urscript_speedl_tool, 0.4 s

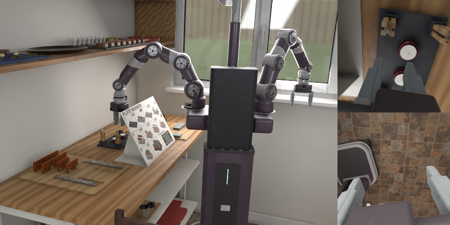R 806 481 2063, 0 100 0, 100 0 -10, 94. L -268 583 1921, 0 100 -1, -91 0 42, 32. Base. Camera 717, 1 26 97, 100 -2 0

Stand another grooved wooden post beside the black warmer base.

speedl(in_tool([0.002, 0.000, 0.000, 0.00, 0.00, 0.00]), a=5) # right
rq_move(0) # right
speedl(in_tool([-0.232, 0.063, -0.007, 0.01, 0.00, 0.25]), a=5) # left
rq_move(164) # left
set_base([0.000, 0.000, 0.000])
